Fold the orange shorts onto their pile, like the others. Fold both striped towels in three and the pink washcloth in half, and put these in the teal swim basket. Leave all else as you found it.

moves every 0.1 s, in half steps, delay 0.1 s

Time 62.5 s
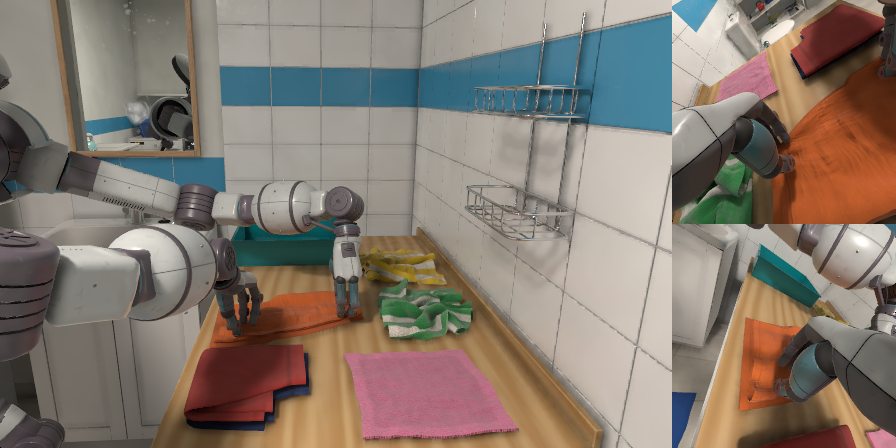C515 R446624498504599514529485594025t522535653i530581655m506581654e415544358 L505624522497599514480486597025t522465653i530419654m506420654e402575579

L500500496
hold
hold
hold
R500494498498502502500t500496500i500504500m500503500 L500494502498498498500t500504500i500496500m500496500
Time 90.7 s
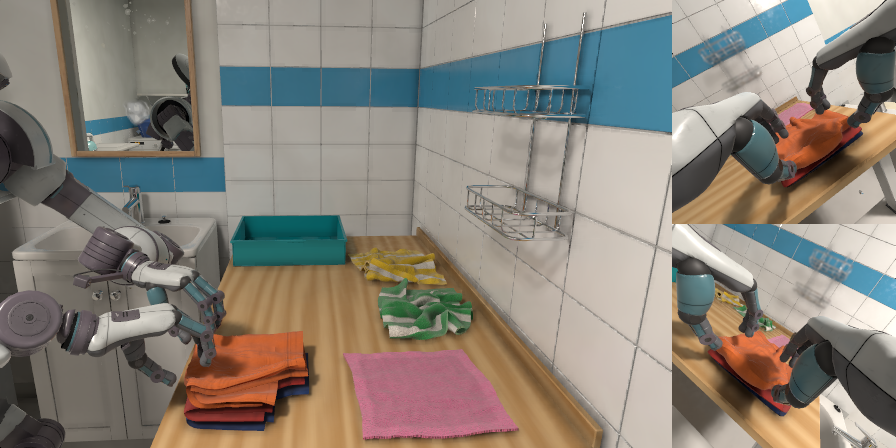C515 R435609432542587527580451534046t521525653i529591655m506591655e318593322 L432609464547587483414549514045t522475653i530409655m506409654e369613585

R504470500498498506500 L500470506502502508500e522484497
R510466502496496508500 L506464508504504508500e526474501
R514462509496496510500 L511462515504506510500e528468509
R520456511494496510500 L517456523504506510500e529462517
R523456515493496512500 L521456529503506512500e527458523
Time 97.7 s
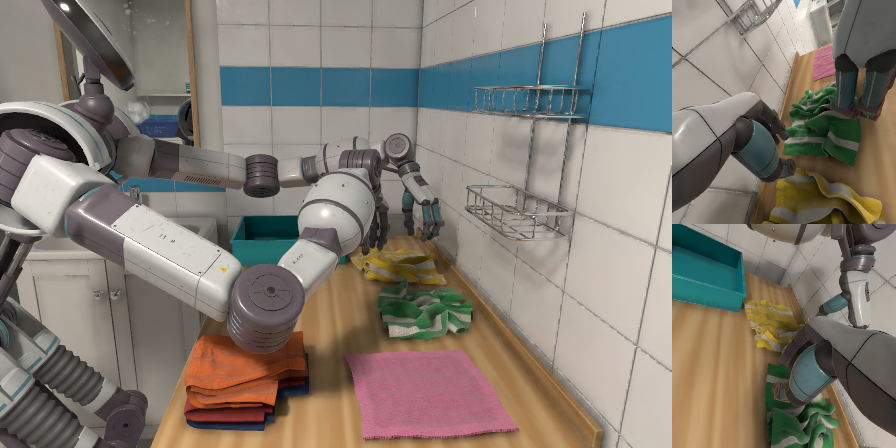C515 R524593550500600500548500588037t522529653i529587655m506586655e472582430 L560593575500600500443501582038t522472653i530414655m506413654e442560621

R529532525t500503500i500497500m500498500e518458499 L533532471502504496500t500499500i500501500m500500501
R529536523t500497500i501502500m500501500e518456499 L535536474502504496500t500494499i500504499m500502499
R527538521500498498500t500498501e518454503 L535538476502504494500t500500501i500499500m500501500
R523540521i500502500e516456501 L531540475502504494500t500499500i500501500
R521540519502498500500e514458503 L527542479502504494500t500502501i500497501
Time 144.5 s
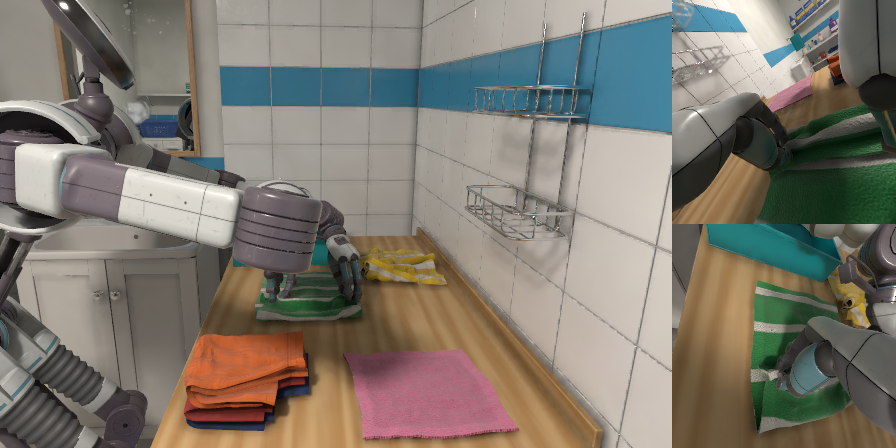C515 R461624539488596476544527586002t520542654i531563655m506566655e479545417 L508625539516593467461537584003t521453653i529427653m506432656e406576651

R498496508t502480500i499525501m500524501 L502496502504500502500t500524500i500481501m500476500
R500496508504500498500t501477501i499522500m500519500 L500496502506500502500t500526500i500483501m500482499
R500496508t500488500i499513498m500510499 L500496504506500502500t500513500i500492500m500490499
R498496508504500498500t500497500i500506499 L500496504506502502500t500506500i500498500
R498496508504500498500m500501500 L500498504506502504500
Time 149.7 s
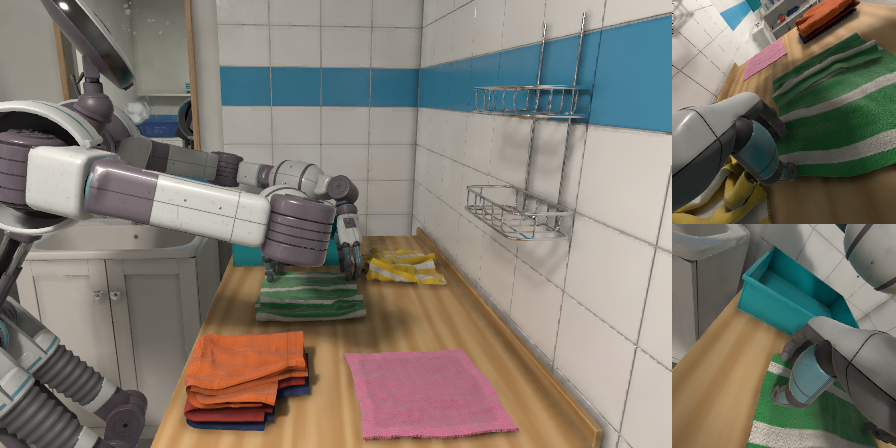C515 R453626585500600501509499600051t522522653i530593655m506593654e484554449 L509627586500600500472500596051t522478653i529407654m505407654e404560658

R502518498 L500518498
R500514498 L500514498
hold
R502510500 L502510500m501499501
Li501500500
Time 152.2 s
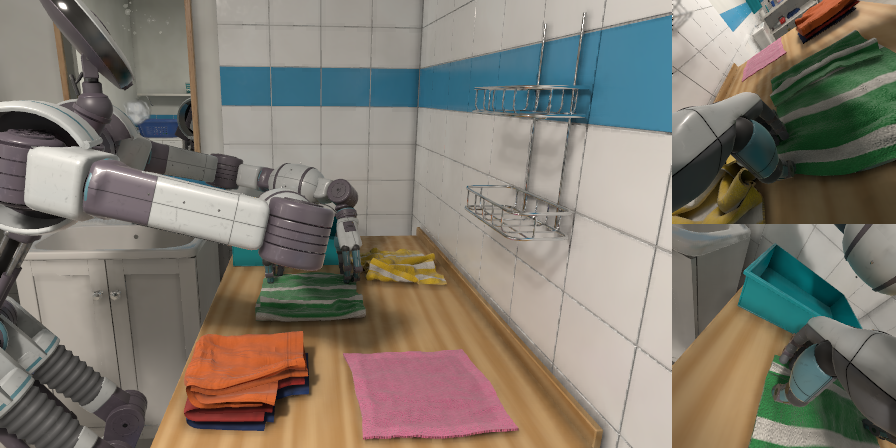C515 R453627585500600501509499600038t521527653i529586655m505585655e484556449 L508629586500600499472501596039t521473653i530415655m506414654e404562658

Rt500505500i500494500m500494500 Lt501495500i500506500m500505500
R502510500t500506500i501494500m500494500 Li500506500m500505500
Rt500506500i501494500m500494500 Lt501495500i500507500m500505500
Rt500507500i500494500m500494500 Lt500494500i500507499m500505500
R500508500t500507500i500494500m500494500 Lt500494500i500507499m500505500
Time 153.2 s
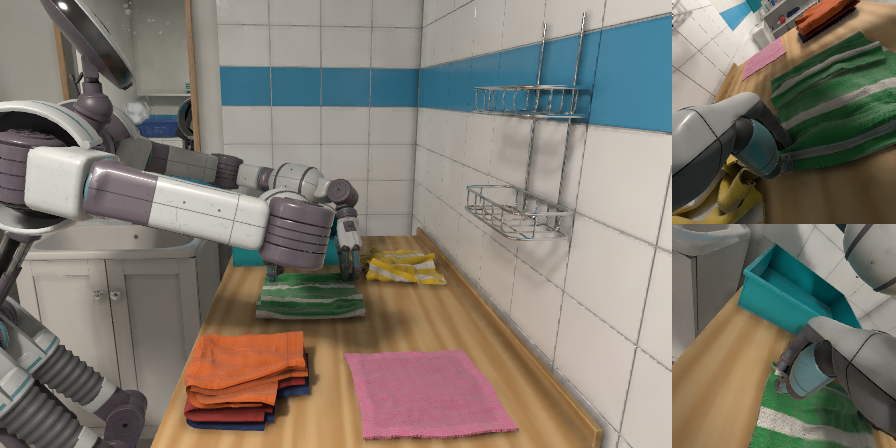C515 R453627585500600501509499600009t521539654i530569654m506568655e484556449 L508629586500600499472501596017t521468654i530432655m506429655e405562657

Rt500501499i500494500m500493499 Li500506499m500505500
R500510498i500493499 Li500505499m500505500
R500508498i500493499m500499499 Lm500505500
Rt501513497i500493497m500496497 Lm500505500
R500510498t502523493i499488494m501492496 L500508502t501486497i499505498m500502499
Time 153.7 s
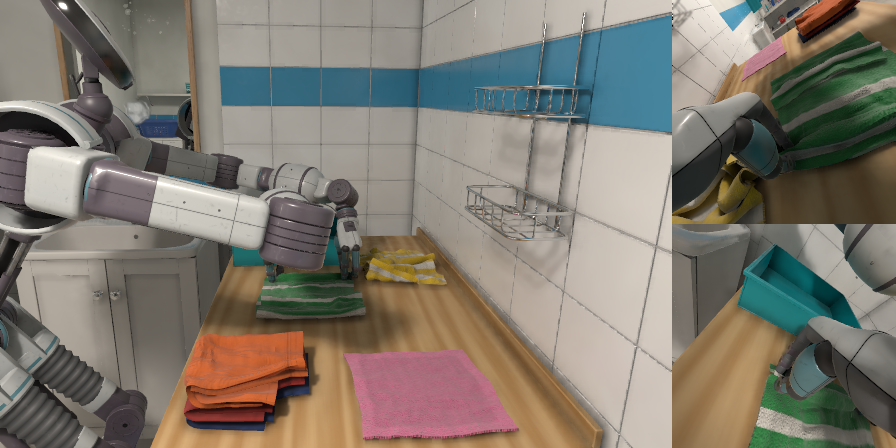C515 R453627585500600501509499600005t521538654i530564655m506564655e484556449 L508629586500600499472501596009t522468654i530438654m506437654e405562657

Rt503531490i499484492m501490495 Lt502476494i499512495m500504497
L502510500t502470491i499516493m500506496
hold
L502508500t502473491m501507497
Ri498482493m501489495 Lt501473491
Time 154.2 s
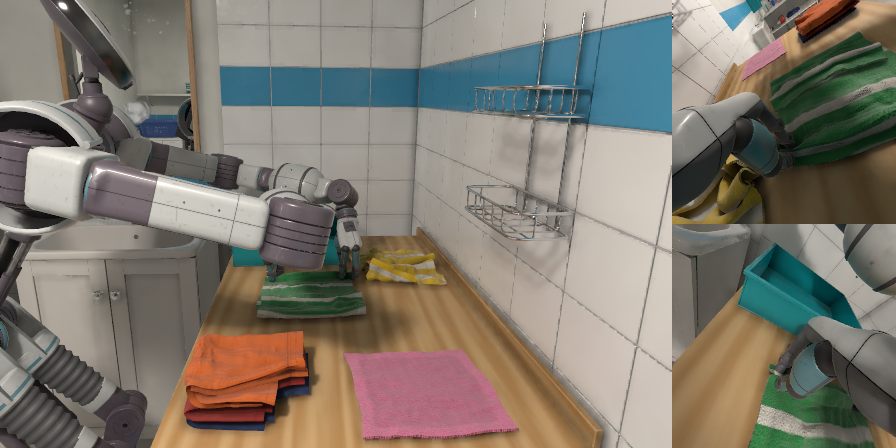C515 R453627585500600501509499600002t521541653i531564655m505563655e484556449 L508629586500600499472501596000t523461653i536442653m505439653e404562657

Lm501507497
hold
Rt504530490i499482492m502489495 Lt502473491
R502506498 L502506498
R502500494502500500500 L502502496500500500500
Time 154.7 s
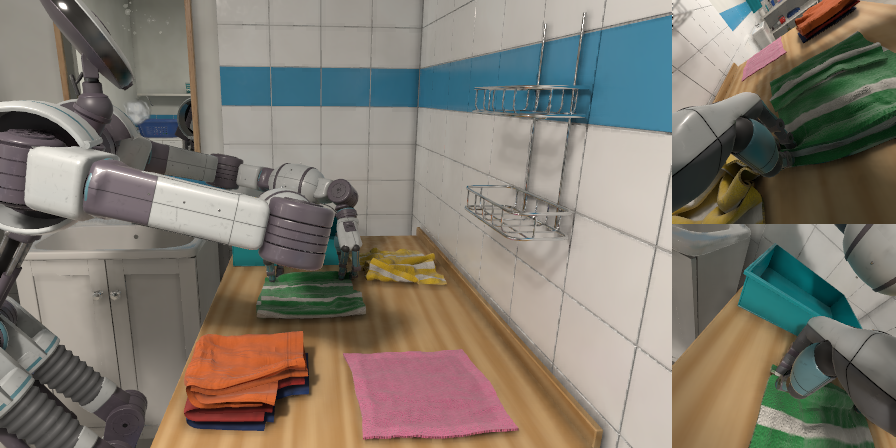C515 R453627585500600501509499600002t519541654i525563655m505563655e484556449 L508629586500600499472501596000t523461653i536442653m506440653e404562657

R502496490i503481492 L502496492502500500500
R503490486504502500500t505530489 L502490490
R501484486 L503484486504502500500m501507497
R501482484504502500500t503531489i492486494 L501482488t501473491i492513494
R501480484i493489495 L501482486504500502500
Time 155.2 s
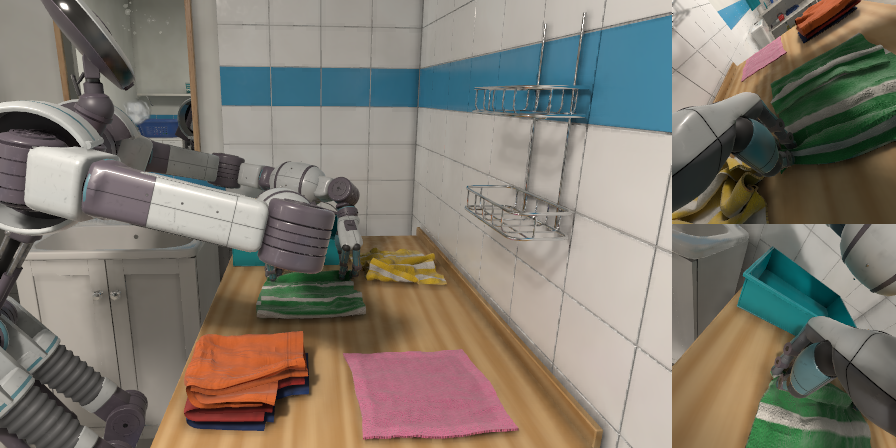C515 R453625582500600503510497599000t519542654i536557653m506563656e484555445 L509627584500600501473499596000t523460653i536442654m506440654e405561657

R501480482504502500500i494487494 L501484488506500502500i494515493m501508496
R501478484504502500500i497483493 L503480484506500502500t504473491i499517492
R503480482504502500500 L503480484506500500500
R503478480504502500500t507528490 L503480482506500500500
R501478478506502500500 L501480482506500502500
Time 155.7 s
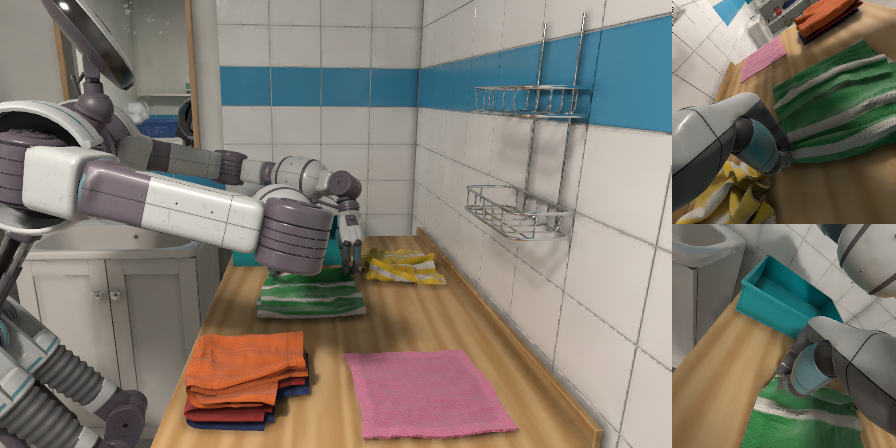C515 R454620578501600507512493599000t516544653i526562654m506559654e483554439 L509622580499600506473494596000t520459653i528439654m506440654e408558656

R501478476506502500500 L501478480506500502500
R501478474506502498500t508528490 L503476478506500502500
R503476474506502498500 L503476476506502502500e520478491
R503474472506502498500 L503474474508500502500
R503472470508502500500 L503472474508500502500
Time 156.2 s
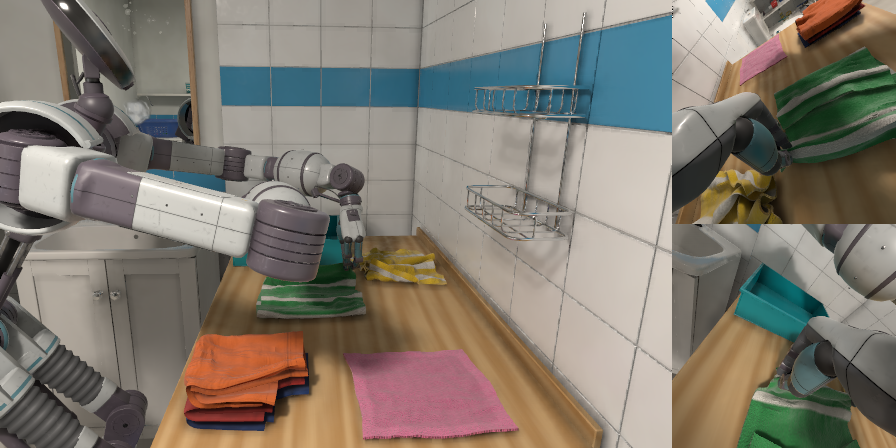C515 R454613572502599512513488598000t516544653i526561654m506559654e482553430 L510616575497599511473489596000t520459653i528439654m506440654e413555654

R501472468508502500500 L501472470508500502500
R504474466508504500500 L501472470508500502500
R501474468508504498500 L501474470508500502500
R503478468508504498500 L503478470508500502500
R501482468508502498500 L503482470508500502500
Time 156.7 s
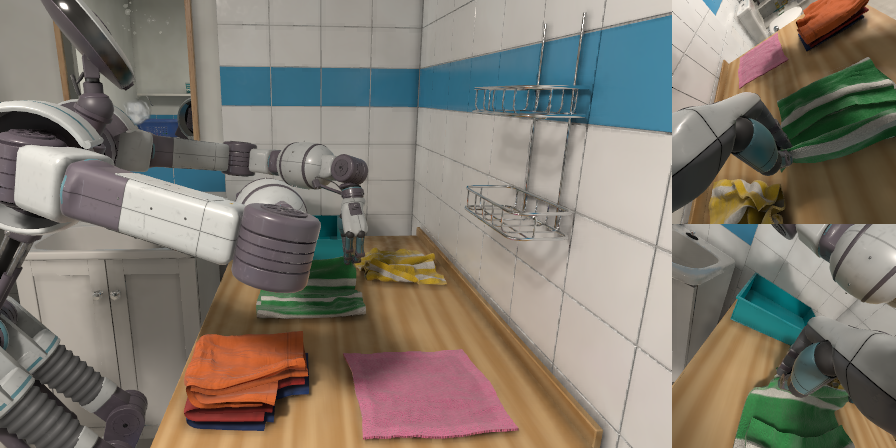C515 R455606564503598519516481597000t516544653i526561654m506559654e479552418 L510609568495598518473482595000t520459653i528439654m506440654e419550651

R502490466508502498500 L503490468510500504500
R501498468510502498500 L503494468510500504500
R501506468510504498500 L503502468510500502500
R503512470510504498500 L503510470512500503500e529486475
R501516470510504498500 L501516470512500503500
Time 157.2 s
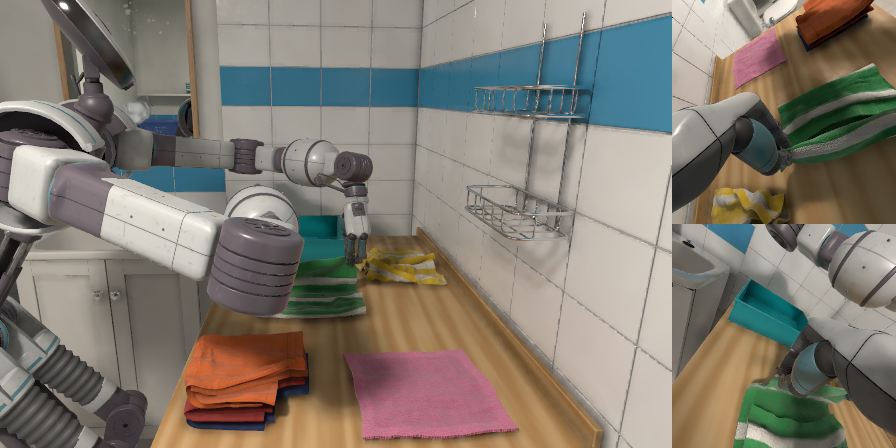C515 R455605557505596527518473594000t516544653i526561654m506559654e473554406 L511607561493596526474473593000t520459653i528439654m506440654e426547645

R501520470510504498500 L503518470512500503500
R501522472510502498500 L503520470510500504500
R503524474510502498500e468522457 L503520470510500504500
R503524474510504498500e466522458 L503520474510500502500
R501522474510504498500 L501520474510500502500
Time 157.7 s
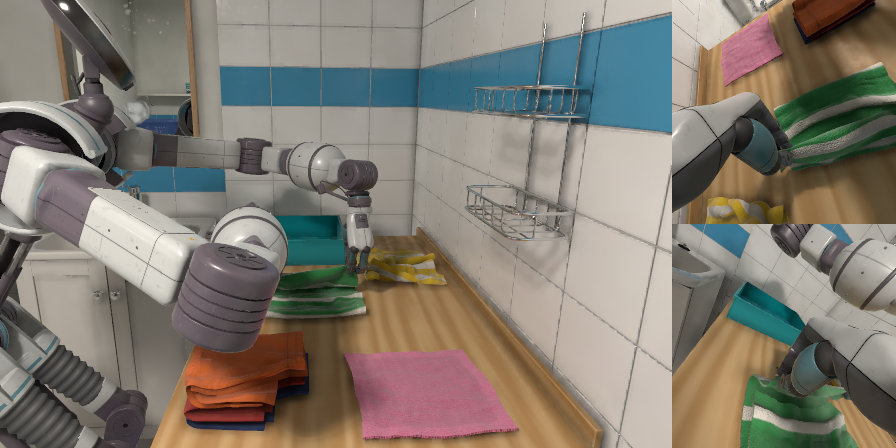C515 R456610550507593535520464591000t515544653i526561654m506559654e465561394 L511612554490593535475464590000t520459653i528439654m506440653e433546638

R501520474508502498500 L503518474510500502500
R501520474508502498500 L503518474510502502500
R501518478508502498500 L503516476508500502500
R501520478506502498500e465528468 L501518478508500502500
R501518480506502498500e465530472 L503516478508500500500
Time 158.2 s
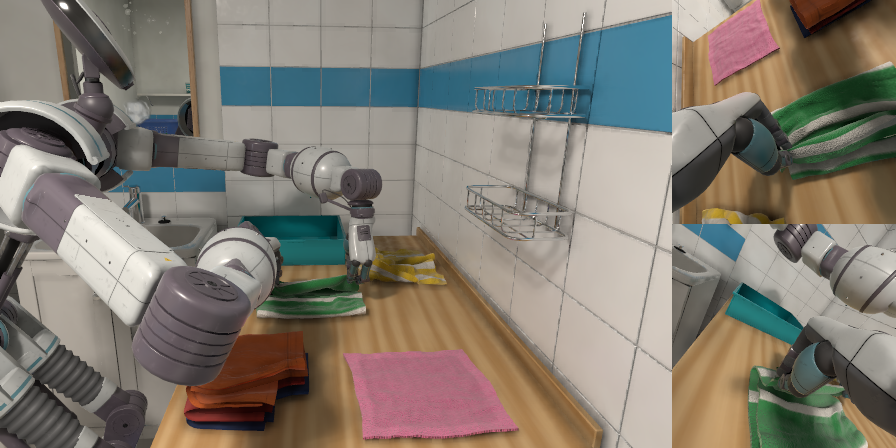C515 R456615544510591541522457588000t515544653i526561654m506558654e456566385 L512616548488590542476456587000t520459653i528439654m506441653e439546630

R501518480506502498500e463530472 L503518478508500500500
R501516480506502498500e463526474 L503514480506500502500
R503516480506502498500e463524476 L503516482506500502500
R503518482e467524479 L501516484506500502500
R501516486504502498500e469524483 L501516484506500500500
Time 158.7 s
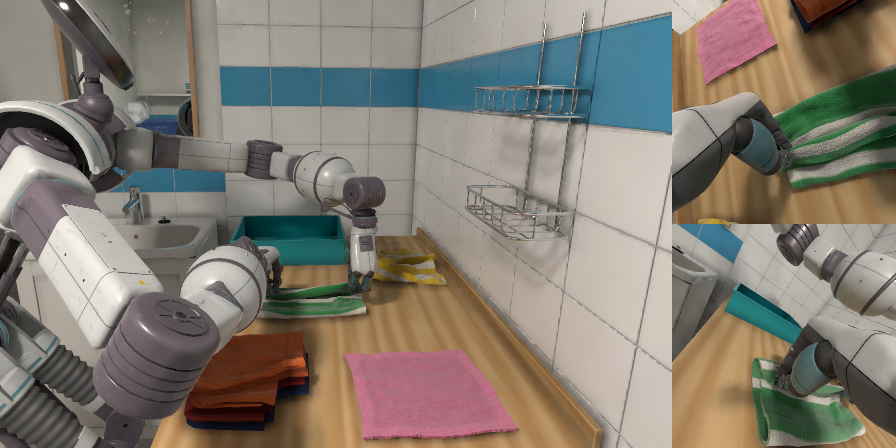C515 R457619539512588546522453585000t515544653i526561654m506558653e447573378 L512620543487587547476451584000t520459653i528439654m506441653e443547624

R501514488504502498500e471522485 L503512484504500500500
R501512488504500498500e473518485 L503510486504500500500
R500510490504500498500 L500510492
hold
hold
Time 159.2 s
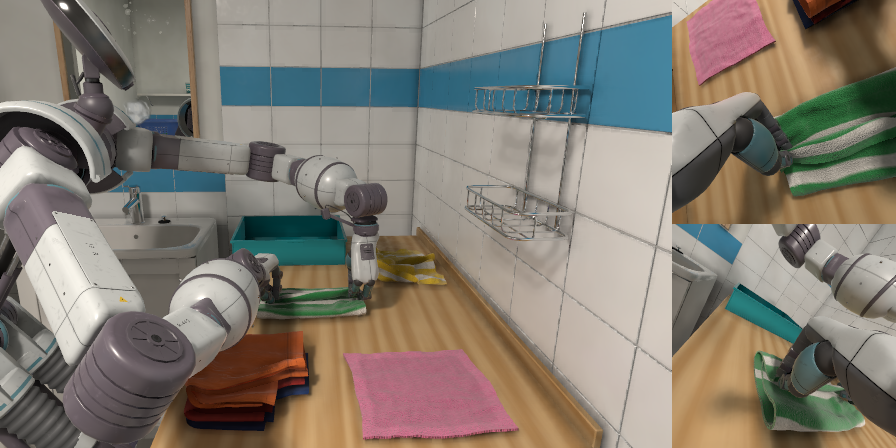C515 R457622537513587548522450584000t515544653i526561654m506558653e441578374 L513623540486585550476448582000t520459653i528439654m506441653e446548620

L500500500
R500502500
hold
hold
hold
R500502500
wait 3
R500498500498500502500t508523492i503487495m500499498 L500498500498500500500t504477492i501513495m500503498
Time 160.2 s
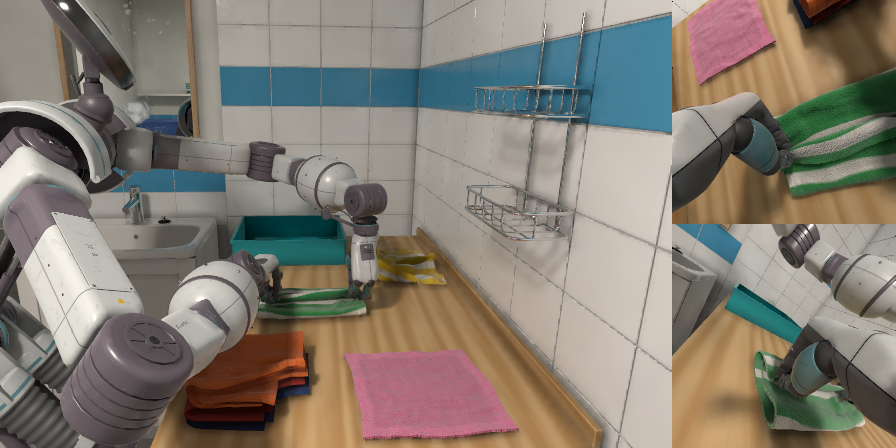C515 R457622537513586548522450584000t515544653i526561654m506557653e440578374 L513623540486585550476448582000t520459653i528439654m506441653e446548620

R500494500494500502500t506501499i503507501m499517502 L500496500496500500500t502497498i502490502m499487501
R500492500492500502500t504476501i501539504m499538503 L500494502494500500500t501520501i502467502m499463504
R500492500492500502500t503466501i501547503m499536502 L498492502494500500500t501530501i500461501m500461502
R500492500492500504500t501470501i500531499m501521499 L498492502494500500500t500528500i500470498m501475499
R500490500492500504500t501485500i500515497m501513499 L500492500494500498500t500513499i500484497m501488498
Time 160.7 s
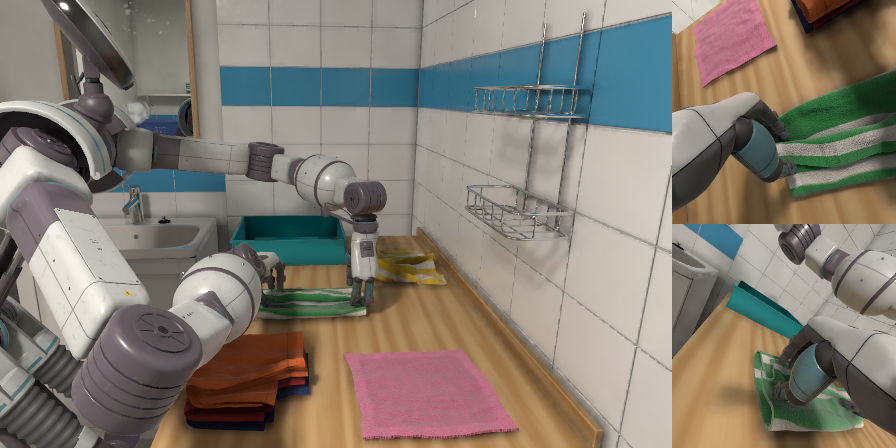C515 R457621536512589544523454586053t521522654i530595657m505594655e443576375 L512622540487587547476451584055t521481654i530407657m505404656e444548621

R502492500492500502500i500505498 L500492502492500498500
R502492502490500502500 L500492502490500498500
R502492504488500503500 L498492504488500497500t500499500
R502490506486498505500 L498492506484500495500
R502490508484498505500 L498492510482500495500
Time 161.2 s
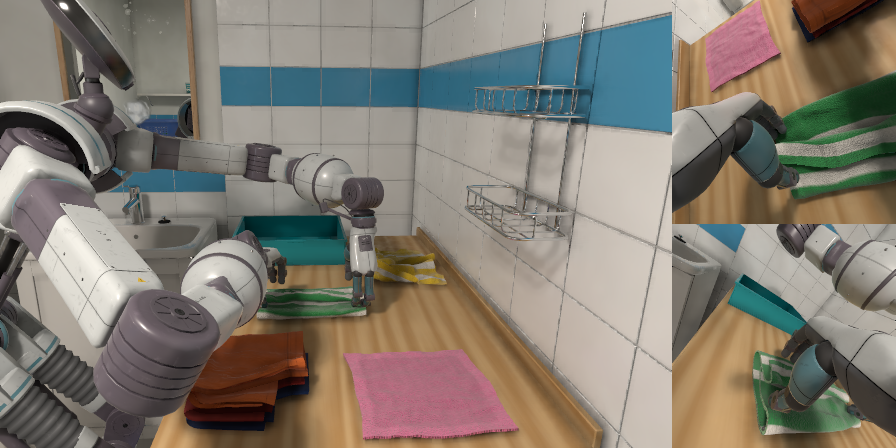C515 R457619536509593536524463590071t521512653i530603654m506603655e448572378 L512620540489591540476459588070t521488653i530397654m506397655e442549625

R502488510482498503500 L495492514482500495500e472510535
R500490510482498503500 L495490516482500495500e470508537
R499490512482498505500 L495490516480500495500e468510537
R499492512482498505500 L497492516480500495500
R501492512482498505500 L497494516480500495500
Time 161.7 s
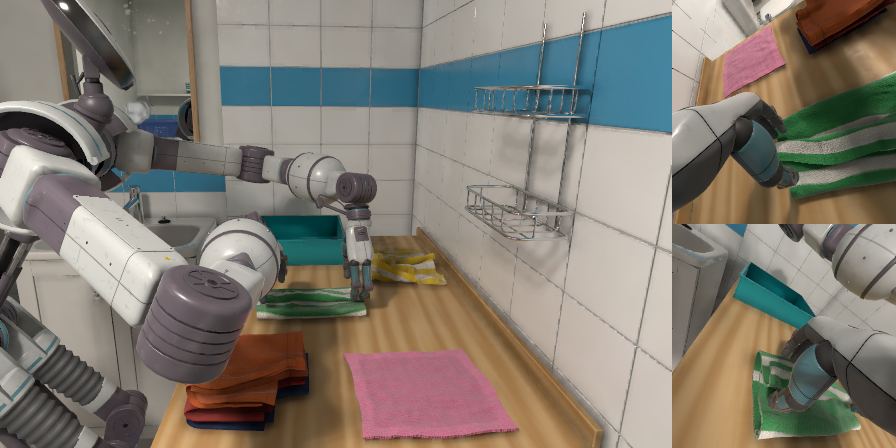C515 R457617538505597522524477595071t521512654i530603654m506603655e457566386 L511618543493597524474475593070t521487653i530397654m506397655e435552634

R501494512482498505500 L495496514482500495500
R499494512482498503500 L495498514482500495500
R500496510482498503500 L496498510482500495500
R500500508482498503500 L496502510482500495500
R502502508484498503500 L496502508482500495500
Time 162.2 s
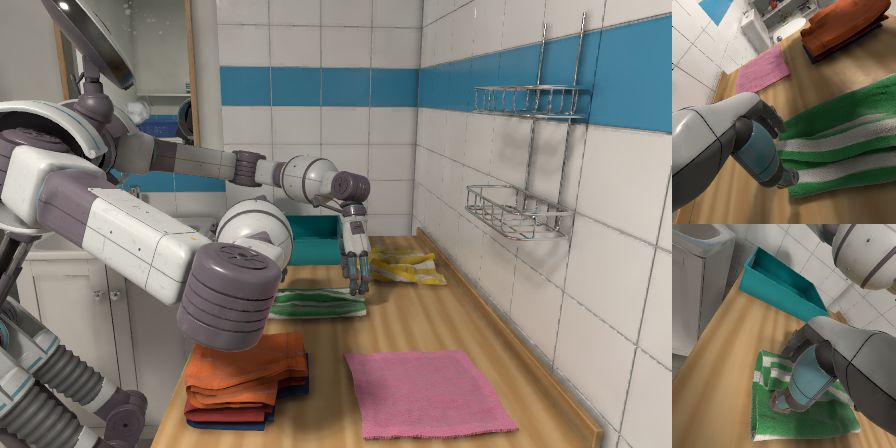C515 R457616540501600507522493597071t521512654i530603654m506603655e466561396 L511617545497600509473491596070t521487653i530397654m506397655e427557641

R500504508484498503500 L496506510482500495500
R500506508484498505500 L496508508482500495500
R500508508484498503500 L496508508482500495500
R500508506484498503500 L496510506482500495500
R502508506484498503500 L496510506484500495500e473520515
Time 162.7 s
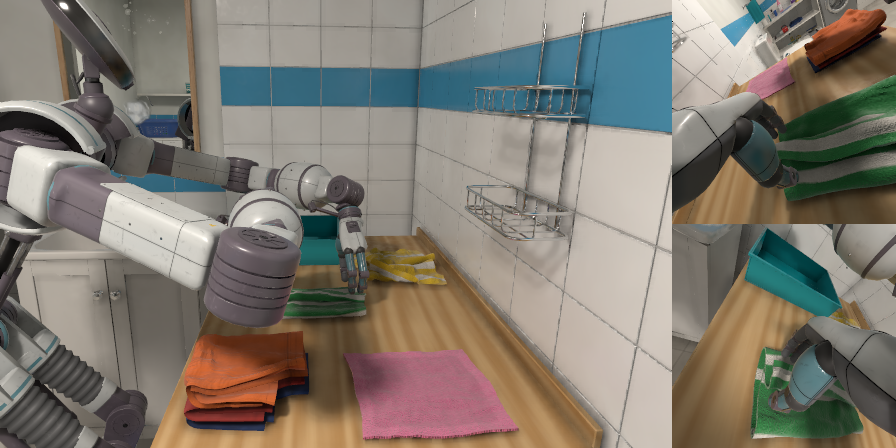C515 R457617541498600493521508598071t521512654i530603654m506603655e472558405 L510618547501600494473506596070t521487653i530397654m506397655e419563646

R502508506486498503500e518484535 L496512506486500495500e475518513
R500510504488498501500 L498510506488500495500e479516511
L498508502492500498500
R500502500 L498502500
R500498500500500500500
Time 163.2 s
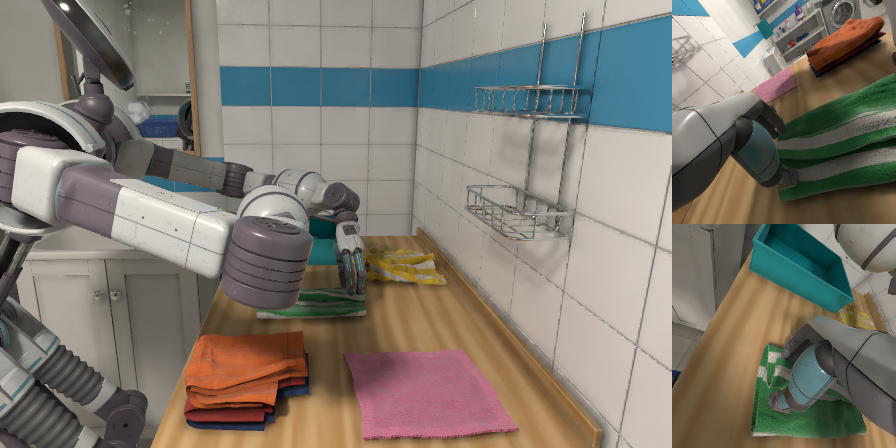C515 R457619542497598483519517597071t521512654i530603654m506603655e476556413 L509621548504599484474517595070t521487653i530397654m506397655e414568649

hold
hold
hold
hold
R500500502
hold
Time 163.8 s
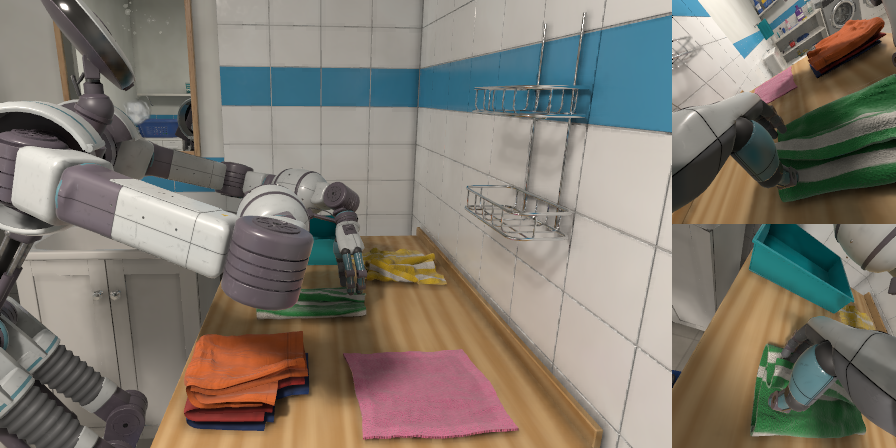C515 R457619542497598483519517597071t521512654i530603654m506603655e476556413 L509620547504599484474517595070t521487653i530397654m506397655e414568649

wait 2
R500504498 L500504496
R500506494 L500506492
R500508490 L501508488498500500500
R503508488 L503508488
R503508486 L501508486
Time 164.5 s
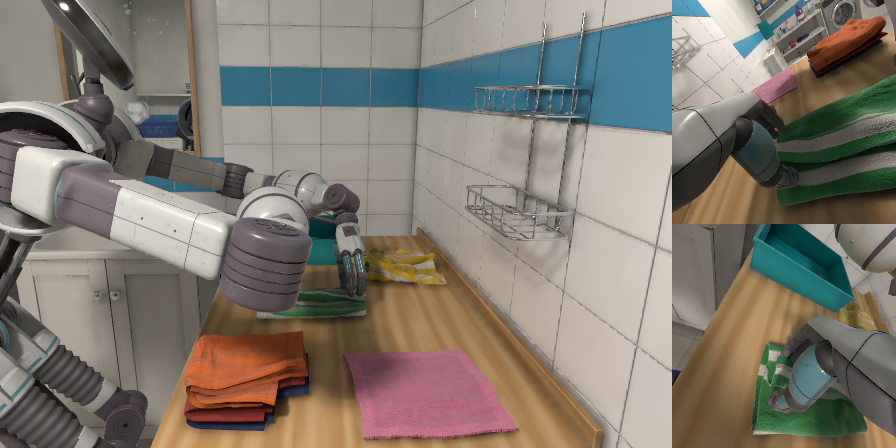C515 R457620541497598483519517597071t521512654i530603654m506603655e476556412 L509622546504598483473517595070t521487653i530397654m506397655e414569648

R503504486 L501504484500498500500
R503502482 L501502480
R503500480500502500500 L503500478
R503500476 L503500476
R503498474500502500500 L503500476
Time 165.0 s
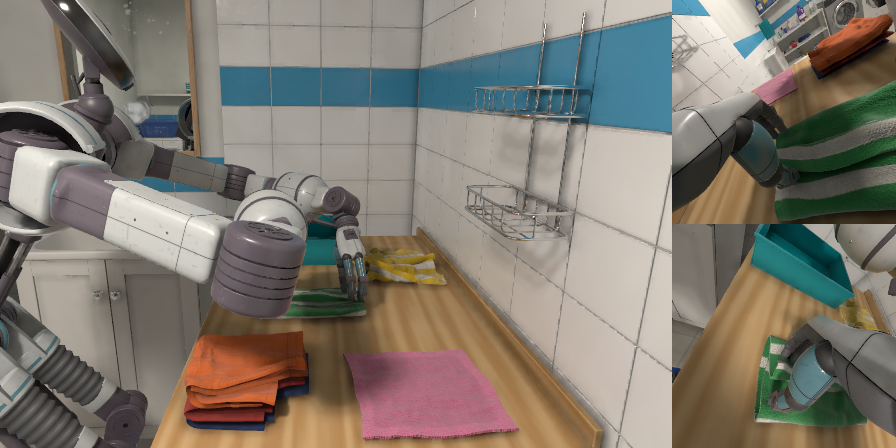C515 R458621537496598483520517596071t521512654i530603654m506603655e474556408 L510622541504598483473517595070t521487653i530397654m506397655e416570646

R503498472500502500500 L501500474
R501498472 L501498470
R503500472500502500500 L503498470
R503500472500504500500 L503498470e515496487
R503498470 L503498472e515494489
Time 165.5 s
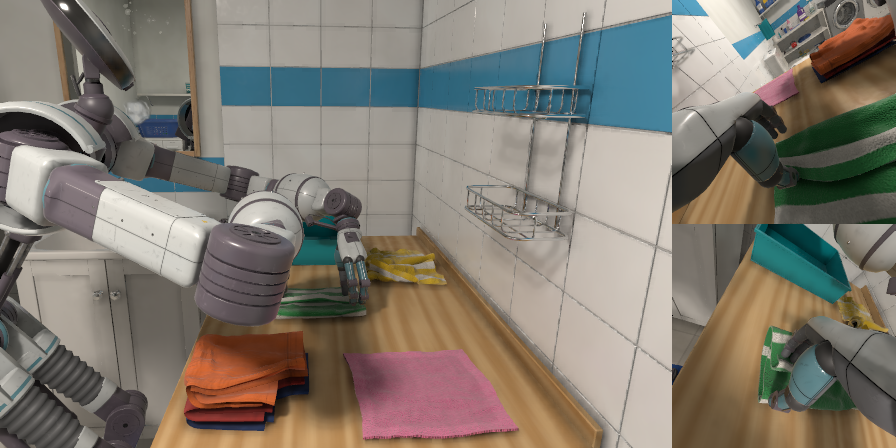C515 R458621530496599483521517596071t521512654i530603654m506603655e470555401 L510622534504598483473517595070t521487653i530397654m506397655e420570643

R501498472 L503496472
R503498472498502502500 L503498474
R503496474 L505496474
R503496474500502500500 L503496474
R503496474500502500500 L503496474
